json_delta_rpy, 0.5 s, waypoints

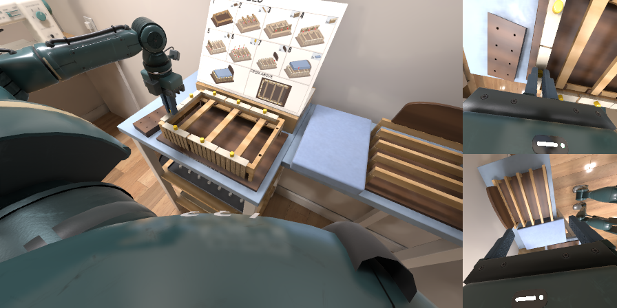R 548 -258 350, 0 0 -100, -100 0 0, 110. L 399 450 94, -1 1 -100, 0 -100 -1, 10. Base. Head 31 52. Camera 94 39 461, 53 32 -78, 52 -85 0

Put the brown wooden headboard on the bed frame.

{"right": {"position": {"x": 0.0, "y": 0.0, "z": 0.2}}, "left": {"position": {"x": 0.1, "y": 0.1, "z": -0.1}, "grip": 0.22}, "base": {"forward": 0.1, "left": -0.1, "turn_left": 0.0}}
